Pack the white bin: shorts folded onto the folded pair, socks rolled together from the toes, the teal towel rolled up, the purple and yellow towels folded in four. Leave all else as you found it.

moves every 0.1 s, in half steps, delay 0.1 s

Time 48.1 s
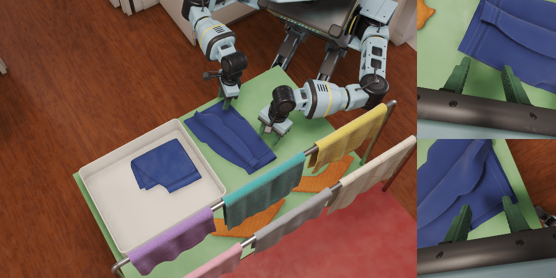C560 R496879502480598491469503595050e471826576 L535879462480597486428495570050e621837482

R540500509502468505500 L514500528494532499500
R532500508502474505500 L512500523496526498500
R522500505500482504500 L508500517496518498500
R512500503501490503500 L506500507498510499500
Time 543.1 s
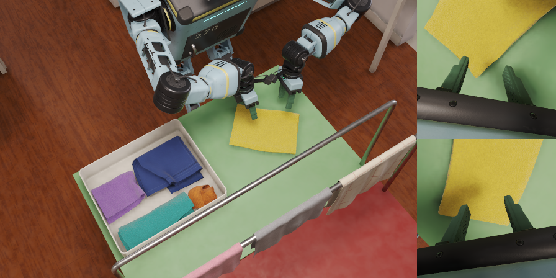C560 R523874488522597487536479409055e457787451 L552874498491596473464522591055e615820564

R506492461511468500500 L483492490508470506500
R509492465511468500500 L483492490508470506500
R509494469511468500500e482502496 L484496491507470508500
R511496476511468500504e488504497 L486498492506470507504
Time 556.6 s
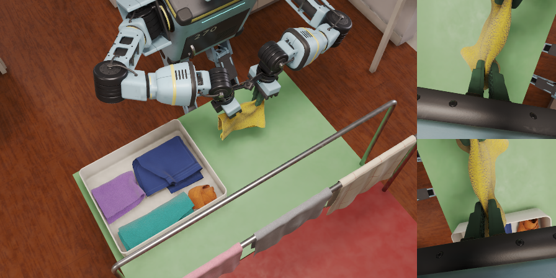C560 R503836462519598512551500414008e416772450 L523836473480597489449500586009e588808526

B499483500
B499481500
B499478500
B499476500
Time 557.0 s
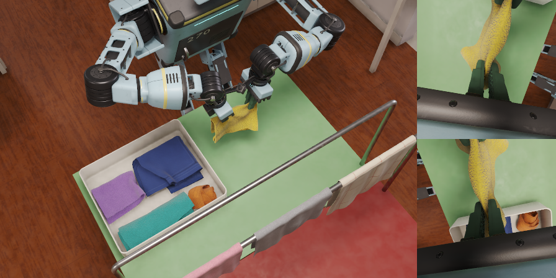C560 R497836459519598512551500414008e409772447 L516836470480597489449500586009e582808523

B499473500
R500500500 B499471500
B499470500
B498468500
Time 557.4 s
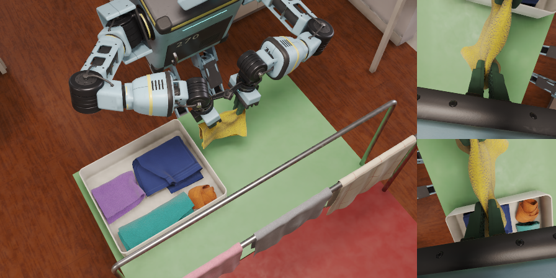C560 R487836453519598512551500414008e399772442 L506836464480597489449500586009e572808518

B498466500
B498465500
B499464500
B499463500
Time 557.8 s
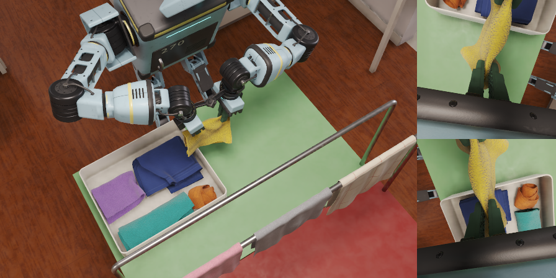C560 R473836446519597512551500414008e386772435 L492836458480597489449500586009e558808511

B498462500
B498461500
B498461501
B498461501
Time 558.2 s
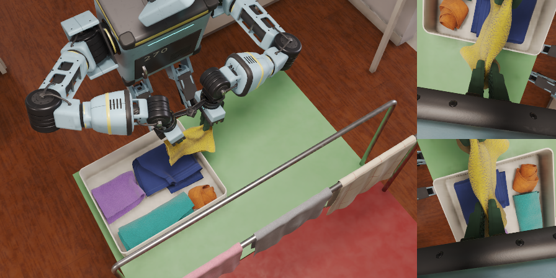C560 R459836438519598512551500414008e371772427 L478836450480597489449500586009e544808503

B498461500
B498462500
B499463500
B499463500
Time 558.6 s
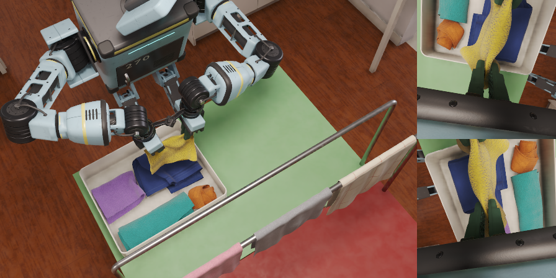C560 R443836430519597512551500414008e356772419 L462836441481597489449500586009e528808495

B498464500
B498466500
B498467500
L502500501 B499468500
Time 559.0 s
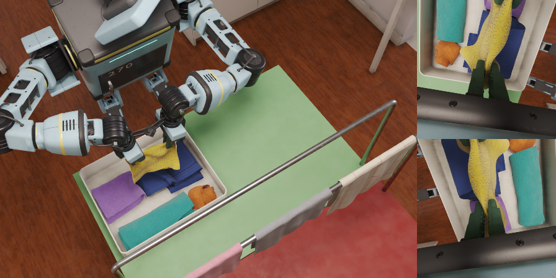C560 R429836423519597512551500414008e342772411 L448836434481597489449500586009e514808488

B499470500
B499473500
B499475500
B499477500
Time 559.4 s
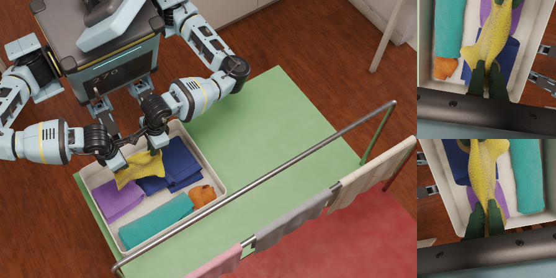C560 R417836416519597512551501414008e330772405 L436836427481597489449500586009e502808481

B499479500
B499482500
B499484500
B499487500
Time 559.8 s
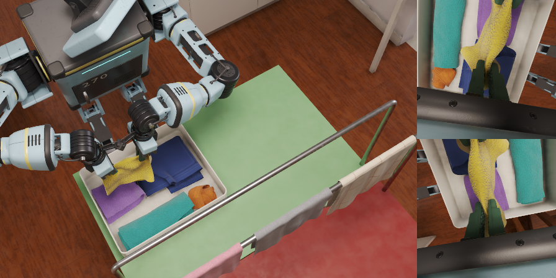C560 R409836412519597512551500414008e322772400 L428836423481597489449500586009e494808477

B499490500
B500493500
B500496500
hold
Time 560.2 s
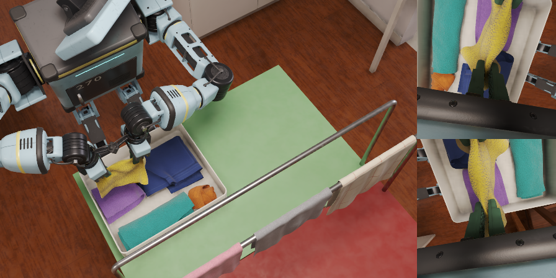C560 R405836410519597512551500414008e318772398 L424836421481597489449500586009e490808475

hold
hold
hold
hold
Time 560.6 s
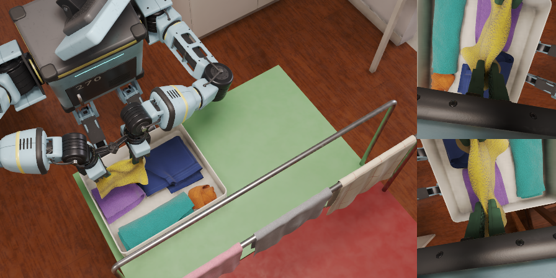C560 R405836410519598512551500414008e317772398 L424836421480597489449500586009e490808475

hold
hold
hold
hold
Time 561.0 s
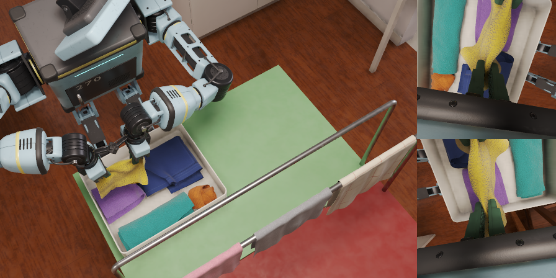C560 R405836410519597512551500414008e317772398 L424836421481597489449500586009e490808475

hold
hold
hold
hold
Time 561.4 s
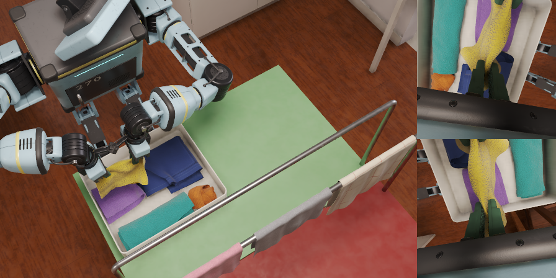C560 R405836410519597512551500414008e317772398 L424836421481597489449500586009e490808475

hold
hold
hold
hold
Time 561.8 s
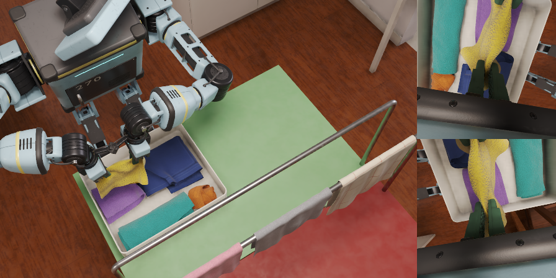C560 R405836410519597512551500414008e317772398 L424836421481597489449500586009e490808475

R500504491 L500504491
R499508482 L499510482
R500514471 L500516471
R500518465500502500500 L500518465
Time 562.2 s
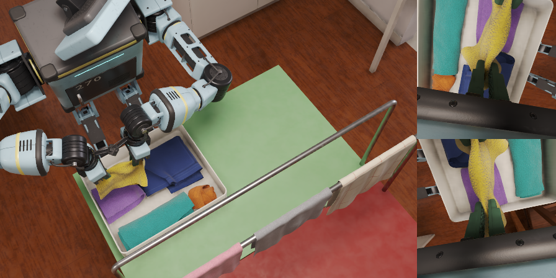C560 R405837408519597512551500414008e317772398 L424837419481597489449500586009e489808474

R499522462 L499522462
R499524462 L499524462
R500526465 L500526465498502499500
R501528470498502499500 L501530470
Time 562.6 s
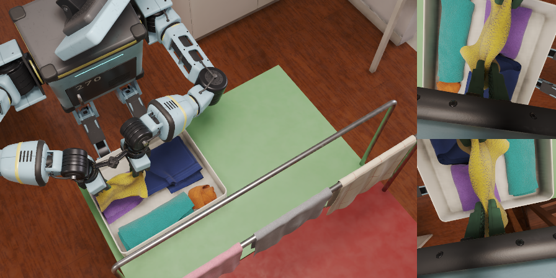C560 R405842400519598512551501414008e317776397 L424842411480597489449499586009e485809471

R502534477e506512496 L502536477
R502540481e506512496 L503540484
R501542487500502500500 L501540487
R502540490 L500542489
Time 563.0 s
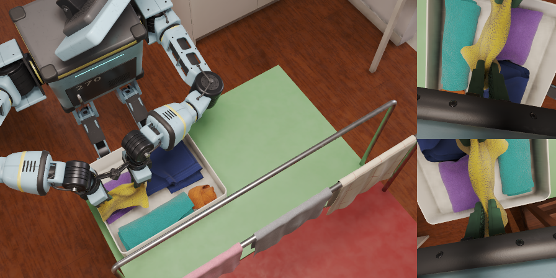C560 R405849394519598511551500414008e319779396 L424849405480597489450500586009e482813470

R501542492 L501542494
R499544497 L498542499
R493538510 L493538510498500499500
R487532520496500498500 L488534521
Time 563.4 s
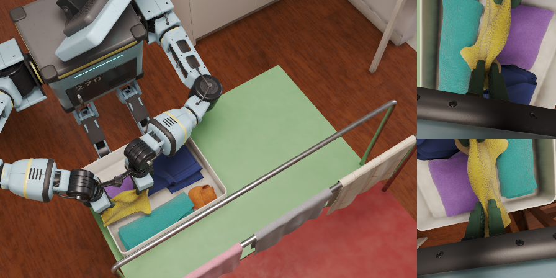C560 R405859393519598511550500414008e320784395 L424859404481597489449500586009e481818470

R484528526e484502502 L486530527496502498500e509514513
R482528529497502497500e486502502 L483526528496500498500e509510513
R484526530497502497500 L482526529496500498500
R482528531496500498500 L482526531496502498500
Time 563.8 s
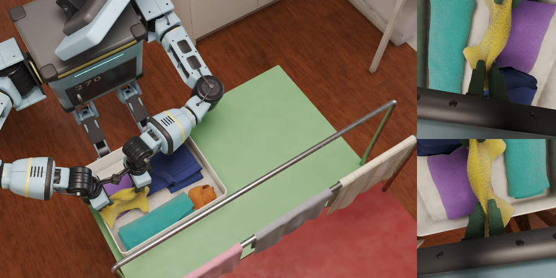C560 R402865398521597509550497414008e317786395 L421865409482597486449503586009e483821473

R482526529495500498500 L482524529495502496500
R482526529 L484526530
R482526529496502498500 L484528530496500498500
R483528528495502498500 L483528528496500498500
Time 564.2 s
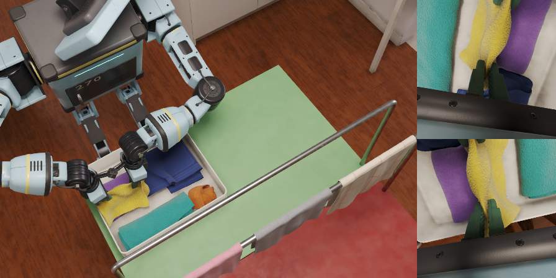C560 R398871405522597506550494414008e314788395 L417871416484597483450506586009e484825475

R484530526495500498500 L483528528496500498500
R484530526496500498500 L484528526495500498500
R484530526495500496500 L484530526495500498500
R485530524495500496500e497514501 L484532526497500497500
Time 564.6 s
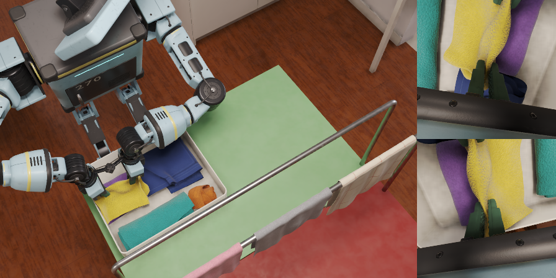C560 R395878411524597503550490414008e312791395 L413878422485597480450510586009e484830477

R485530524496500498500 L486532527497500497500
R487530525496500498500 L487530525496500498500
R488524521 L489524519
R492516514498500499500 L491518516
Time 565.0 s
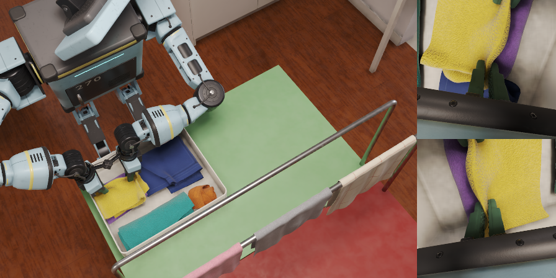C560 R391885417526597501550487414008e311795395 L410885427487597477450513585008e483834479

R495510506
L498504504
L499502502500500500500
hold
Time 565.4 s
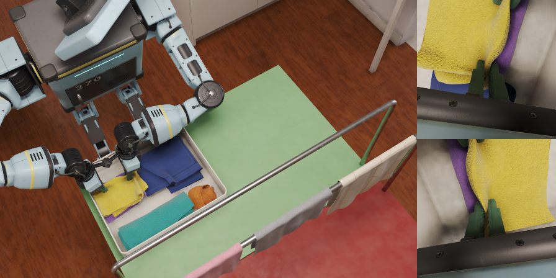C560 R390887418526596500550486415008e311797395 L409887429487596477450514585009e483836480

hold
R497500503500500500510 L499500502501500498510
R493498506500500500522 L498500505501500498521
R491496509 L494496508
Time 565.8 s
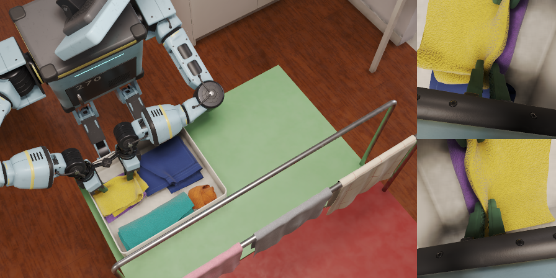C560 R390887419526596500550486415008e311797395 L409887430487597477450514585018e483836480

R492494512497500501510 L492494512500500500505
R492494518 L490494517
R490494522500500500500 L488494521500500500497
R486494522502500501500 L486494522502500501500
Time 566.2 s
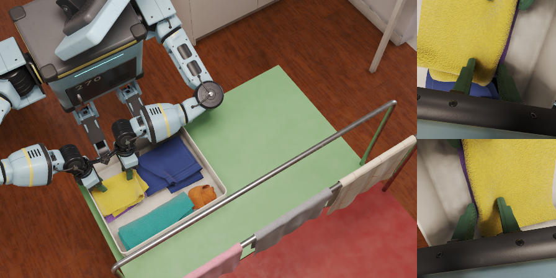C560 R388886422526597499550486415034e310797395 L407886433488597477450514585035e482836480

R486492522504500502500e487508505 L486492522504500502500e500496496
R489484519505500502500e482510505 L487484518504500502500
R493472515505500502500 L492472514504500502500
R498458505504500502500 L496456505503502503500
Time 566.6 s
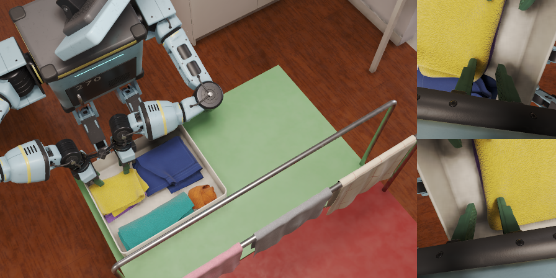C560 R385884426525597501550488414034e307799396 L404884437487597479450512585032e482836479

R503446497504500502503 L502444496505500504504
R509438489505500502500 L508438486505500502500
R514436478505500504503 L513434475504500502505
R518434471505500504500 L516434470505500502500
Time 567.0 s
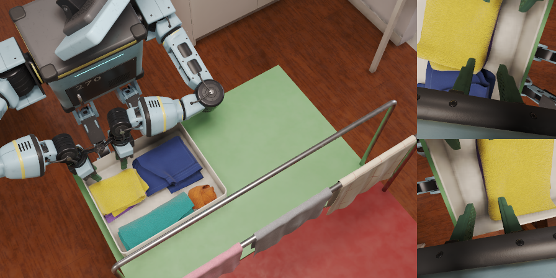C560 R386872426523597504550492414037e304793397 L405872437485597482450508586036e483830477

R518434469507500503506e500460504 L518434469507500503505
R518438469507500503500 L519438467507500503500
R518444471505500502504 L518444469505500502505
R515454476504500502500 L515456476504500502500
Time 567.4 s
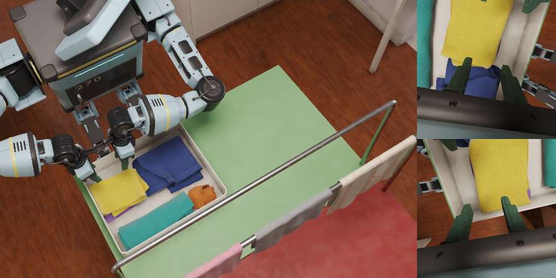C560 R389858419521597508550497414046e305784398 L409858430483597486450503586046e483822474

R512468483504500502500 L510468483504500502500
R506484492 L504484491
hold
R500500500
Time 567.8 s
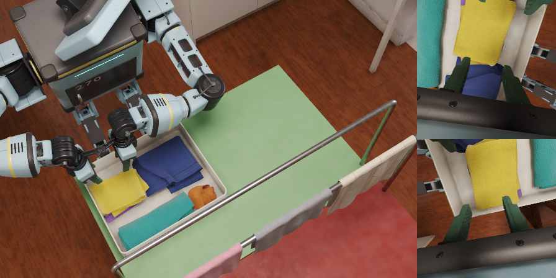C560 R392850415519597511550500414050e306782398 L411850426481598489450500586051e483818472

hold
R501500498 L500502500
R505500489500500504500 L502508496
R510500478501498507503 L502516495
R516500465503498512500 L504526491
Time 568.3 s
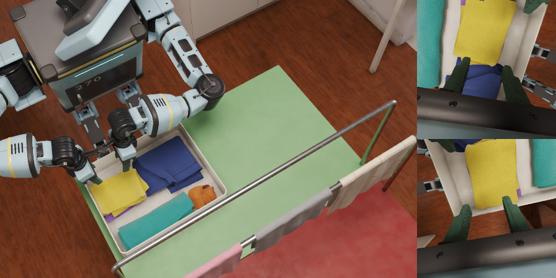C560 R392850414518598511550500414050e307782398 L411851426481598489450500586051e483818472

R520500454504498515500e546492490 L505532489501500498497
R522500451502498514500e550488492 L505536489
R522500451502500516503 L503536488501500498500
R522500451503500517500 L505536489
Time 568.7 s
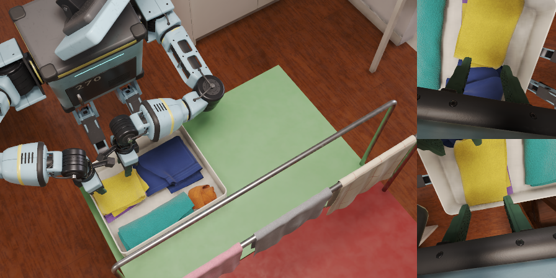C560 R397850405508599514552507415053e316780396 L412857423482598489450500587048e483821473

R523498449502498514500 L505532489501500498500e497504503
R520500450502498514500 L505538489
R522498451502498516503 L503536488501500498497
R522500451502498516500 L505536489
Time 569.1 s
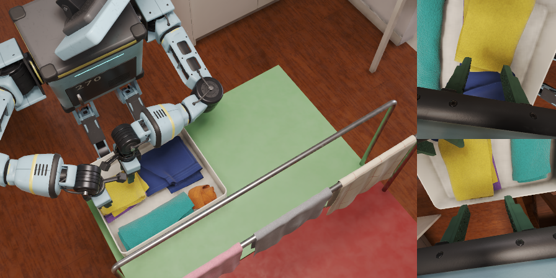C560 R401850394496599516551516415056e328780395 L413865421483598490450500586048e481824473

R521498453502498514500 L505532489
R517500462501500512500 L504528491501498498500
R512498473500500509500 L502520495
R507500485e523496504 L501510498
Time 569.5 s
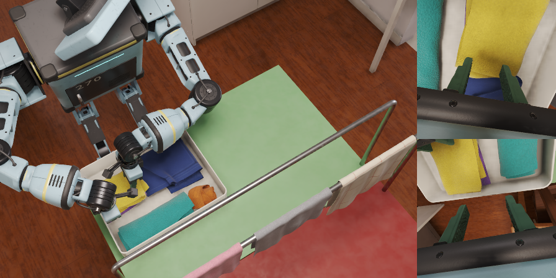C560 R406850384485597518550523416059e340782395 L414873419484598491449500586045e480827474

hold
hold
hold
L498516490500502500491
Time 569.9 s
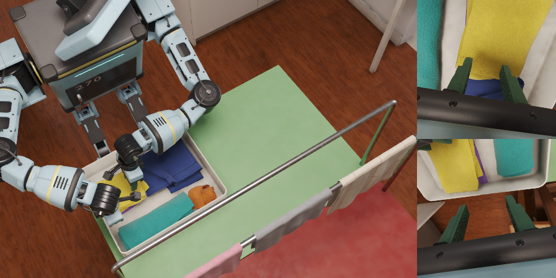C560 R407850382483597518549524416059e343782395 L414874418485598491449500586045e480827474

L497532483500502500486
L496538480
L497536483
L498524490
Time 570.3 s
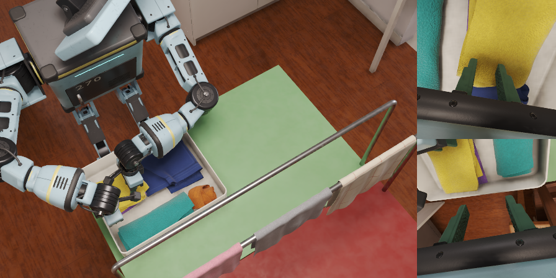C560 R407850382483597518549524416059e343782395 L413880415485598491450500586031e477830473

hold
hold
hold
L500502500
L498506499501500498500
